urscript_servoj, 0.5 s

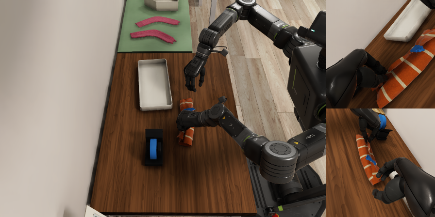R joints 114 59 -101 112 96 -50 16, 493 -166 93, -9 11 -99, 77 64 0, 30, tips 15 24 124, 24 69 125, 6 69 126, -10 40 66, -22 39 59. L joints 113 32 -114 108 43 -43 76, 571 33 48, 22 -11 -97, -86 45 -25, 0, tips 18 -40 125, 25 -49 125, 8 -48 126, -10 -43 56, -22 -42 51. Torso joints 179. Base. Camera 683 863 1078, -2 -68 -74, -100 5 -1
servoj([1.9920, 1.0269, -1.7700, 1.9614, 1.6675, -0.8809, 0.2823]) # right
rq_move(176) # right
set_thumb([0.015, 0.024, 0.124]) # right
set_index([0.024, 0.069, 0.125]) # right
set_middle([0.006, 0.069, 0.126]) # right
set_ring([-0.010, 0.040, 0.066]) # right
set_little([-0.022, 0.039, 0.059]) # right
servoj([1.9723, 0.5657, -1.9850, 1.8900, 0.7442, -0.7576, 1.3267]) # left
rq_move(255) # left
set_thumb([0.018, -0.040, 0.125]) # left
set_index([0.025, -0.049, 0.125]) # left
set_middle([0.008, -0.048, 0.126]) # left
set_ring([-0.010, -0.043, 0.056]) # left
set_little([-0.022, -0.042, 0.051]) # left
set_torso([0.179])
set_base([0.000, 0.000, 0.0000])

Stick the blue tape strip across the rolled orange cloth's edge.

set_thumb([0.015, 0.025, 0.124]) # right
set_middle([0.006, 0.070, 0.125]) # right
set_ring([-0.010, 0.040, 0.067]) # right
set_little([-0.022, 0.040, 0.059]) # right
servoj([1.7268, 0.6550, -1.8828, 2.0808, 0.1279, -1.0246, 1.6643]) # left
set_thumb([0.017, -0.065, 0.115]) # left
set_index([0.020, -0.037, 0.120]) # left
set_middle([0.005, -0.036, 0.119]) # left
set_ring([-0.010, -0.043, 0.055]) # left
set_little([-0.021, -0.042, 0.051]) # left
